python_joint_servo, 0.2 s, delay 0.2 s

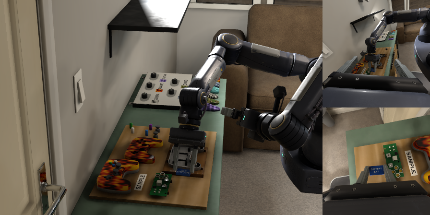R joints -8 79 49 73 119 -44 -18, 494 224 893, 5 52 -85, 100 -9 0, 43. L joints 74 7 16 107 47 97 21, 324 346 1132, 44 -86 -26, -86 -31 -40, 110. Torso joints 539. Base. Camera 358 1631 1700, 13 -91 -39, -99 -15 1
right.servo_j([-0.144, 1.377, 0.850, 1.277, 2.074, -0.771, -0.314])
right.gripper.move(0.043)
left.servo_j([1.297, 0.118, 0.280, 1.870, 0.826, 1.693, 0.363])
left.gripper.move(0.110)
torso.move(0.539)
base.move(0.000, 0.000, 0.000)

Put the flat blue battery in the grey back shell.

right.servo_j([-0.197, 1.213, 0.650, 1.453, 1.986, -0.584, 0.172])
right.gripper.move(0.033)
left.servo_j([1.297, 0.119, 0.279, 1.870, 0.826, 1.693, 0.362])
